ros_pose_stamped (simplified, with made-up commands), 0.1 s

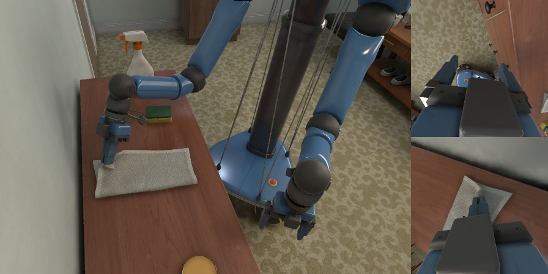R 723 -333 65, 56 6 -83, -21 -96 -21, 4. L 657 200 37, 7 0 -100, 20 -98 2, 94. Camera 1071 121 737, -63 -26 -73, -46 89 8
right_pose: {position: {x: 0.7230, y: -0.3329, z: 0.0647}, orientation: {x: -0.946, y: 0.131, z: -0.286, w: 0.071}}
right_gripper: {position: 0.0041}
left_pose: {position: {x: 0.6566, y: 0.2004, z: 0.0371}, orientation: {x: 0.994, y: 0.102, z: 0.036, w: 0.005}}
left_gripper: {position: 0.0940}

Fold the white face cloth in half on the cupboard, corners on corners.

right_pose: {position: {x: 0.7257, y: -0.3456, z: 0.0534}, orientation: {x: -0.946, y: 0.120, z: -0.289, w: 0.080}}
right_gripper: {position: 0.0027}
left_pose: {position: {x: 0.6566, y: 0.2003, z: 0.0371}, orientation: {x: 0.994, y: 0.103, z: 0.036, w: 0.005}}
